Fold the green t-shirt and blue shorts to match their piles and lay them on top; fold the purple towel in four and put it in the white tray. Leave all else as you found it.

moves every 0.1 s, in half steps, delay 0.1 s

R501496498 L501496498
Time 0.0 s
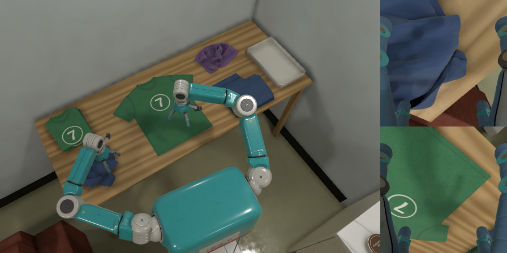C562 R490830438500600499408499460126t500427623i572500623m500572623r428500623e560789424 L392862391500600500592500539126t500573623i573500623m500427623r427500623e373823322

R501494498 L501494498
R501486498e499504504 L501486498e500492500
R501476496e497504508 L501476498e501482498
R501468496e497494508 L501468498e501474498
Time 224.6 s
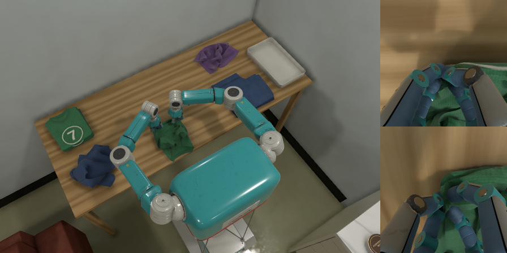C562 R479879461494600502473500404002t500497623i514500619m500512618r496500627e553821455 L451878447501600506527494596000t500504622i505500625m500490622r484500620e422823376

R507466497503502502500 L499466495503500502500
R507466497503500502500 L499468495
R505470499 L499472495502500501500
R505476499502500501500 L499476495
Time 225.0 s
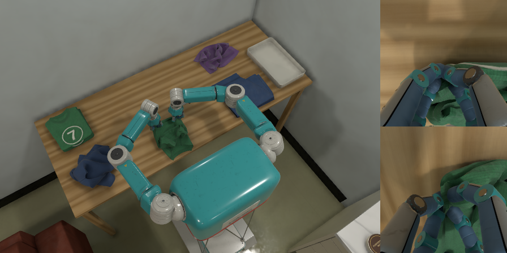C562 R479873460492600504473501404002t500497623i514500619m500512618r496500627e555818457 L451872446501600508527492596000t500504622i504500625m500490622r484500620e421820375

R504482498 L498480496502500501500
R503486499 L499486497
R504490500 L499490497
hold
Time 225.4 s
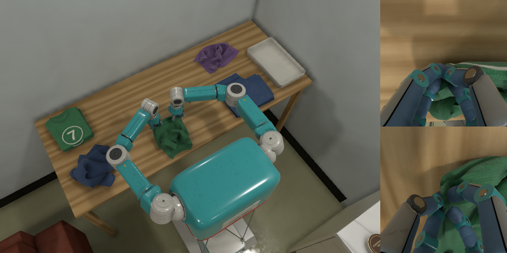C562 R479870460492600504473502404002t500497623i514500619m500512618r496500627e556816457 L451869446500600509527491596000t500504622i504500625m500490622r484500620e420818375

hold
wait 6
R503490499502500501500 L498492496502498501500
R505486499 L499488495
R507480497502500501500 L501480491502500501500
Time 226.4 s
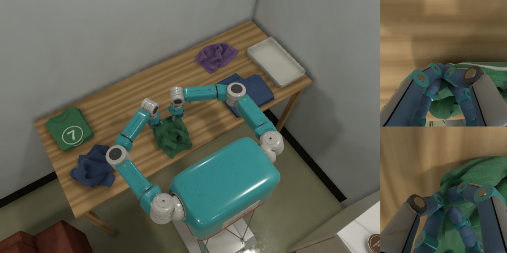C562 R480869460491600505473502404002t500496623i514500619m500512618r496500627e556816457 L451869445500600510527491596000t500504622i504500625m500490622r484500620e419818375

R507474497502500501500 L501474491502500501500
R508468495503502502500m500469473 L502468489503500502500
R510464492503502502500e512474507 L503464488503500502500
R511458493502500504500e514472508 L503458488503500502500
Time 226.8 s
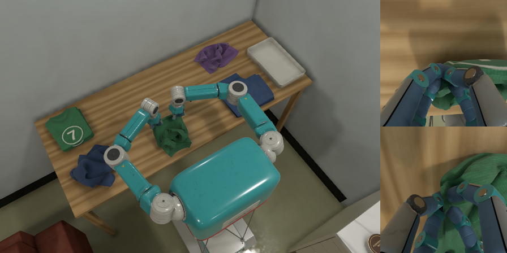C562 R480864459490599506472503404002t500496623i514500619m500512618r496500627e557814458 L452864444500599512527489596000t500504622i504500625m500490622r484500620e418816374

R511452493504500505500 L504454486503500502500
R510450492505500503500 L504450486506498501500
R510450492505500503500 L501450487506498501500
R509448493 L500448488505500503500
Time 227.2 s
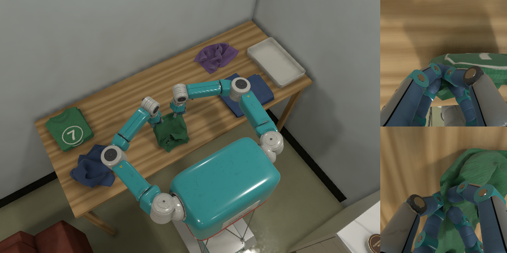C562 R482855457487599509473505404002t500496623i514500619m500512618r496500627e560808459 L453855442499599516527485595000t500504622i504500625m500490622r484500620e416811372

R510448494502500504500 L502448489503500502500
R509448496504502505500 L502448489503500502500
R507448497505502503500 L499448490505498503500
R505448499505500503500 L497448493505498503500
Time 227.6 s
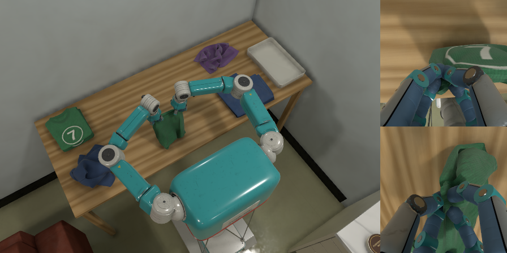C562 R483845456484598511472507404002t500496623i513500619m500512618r496500627e561803460 L454844440498598519527482594000t500504622i504500625m500490622r484500620e415806371

R507448500505500503500 L499450495505500503500
R506448501507500504500 L498448496507500504500
R506448501507502504500 L496448495507500504500
R506448501507502504500 L496448495507498504500
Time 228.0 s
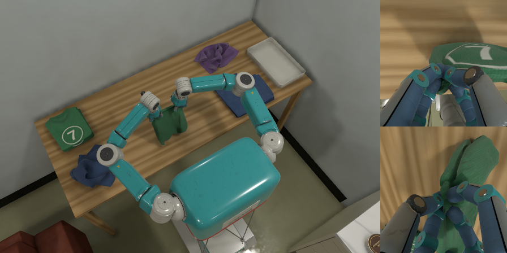C562 R483835456481597515472510404002t500496623i513500619m500512618r496500627e562798460 L454834440496597524528478594000t500504622i504500625m500490622r484500620e414801370

R506448501506500506500 L496450495507498504500
R506448501506500506500 L498448496507500504500
R504448500507500504500 L498450496507500504500
R504452500507502504500 L496454495507498504500
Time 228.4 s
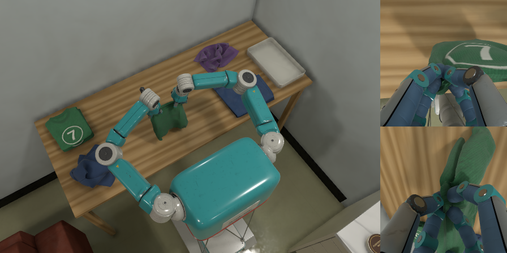C562 R483825456477595519472513405002t500496623i513500619m500512618r496500627e563793459 L454824440494596529528474592000t500504622i504500625m500490622r484500620e415795370

R503458502507502504500 L496458495507498504500
R505464503505500503500 L496464495505500503500
R505470503503500502500 L496472495503500502500
R503476502503500502500 L496478495
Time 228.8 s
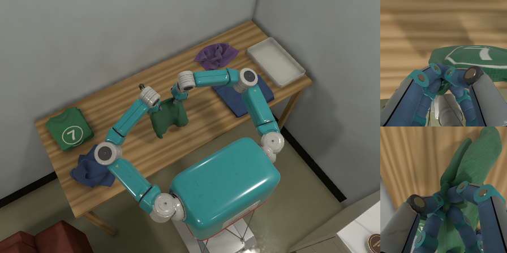C562 R483817456475594523471515406002t500496623i513500619m500512618r496500627e563788458 L454817440492594533529470591000t500504622i504500625m500490622r484500620e415791369

R503482502 L498482496502498501500
hold
R506494501
hold
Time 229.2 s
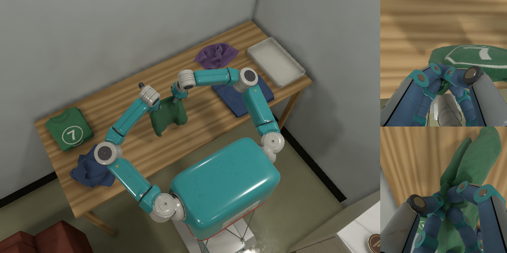C562 R483815456474594524471516406002t500496623i513500619m500512618r496500627e563787458 L454814440492594534528469591000t500504622i504500625m500490622r484500620e415790369

hold
hold
hold
hold
